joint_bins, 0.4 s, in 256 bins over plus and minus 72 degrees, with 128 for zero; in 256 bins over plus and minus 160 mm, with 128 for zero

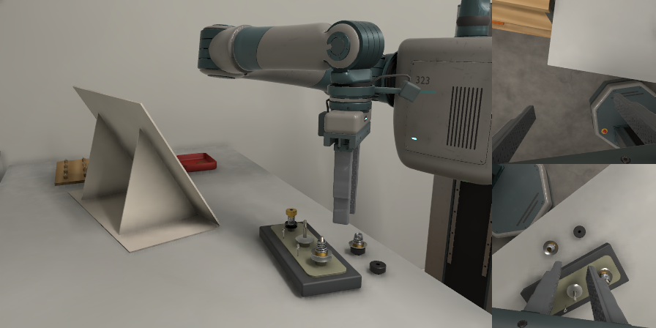R joints 100 12 -88 106 -81 91 -24, 503 47 96, 1 0 -100, 88 47 1, 41. L joints -15 129 23 122 124 -74 40, 445 372 198, 0 0 -100, 0 -100 0, 128. Torso joints 556. Base. Camera 1051 489 361, -60 -76 -26, -79 62 -1

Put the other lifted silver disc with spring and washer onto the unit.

126 129 126 139 125 124 136 81 128 128 128 128 128 128 128 255 128 128 128 128
